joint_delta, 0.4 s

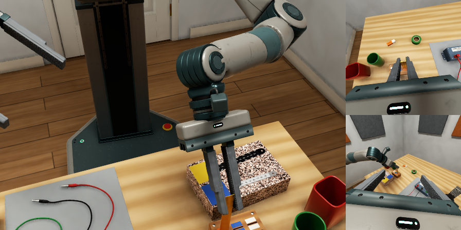R joints 46 33 -8 114 -105 82 2, 677 -188 357, 55 72 -42, 73 -66 -18, 128. L joints 67 21 -64 86 -149 84 61, 826 118 142, 64 6 -77, 10 -99 0, 19. Torso joints 712. Camera 1199 -78 740, -72 17 -68, 23 97 0

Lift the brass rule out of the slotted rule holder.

L517501507509513520496482
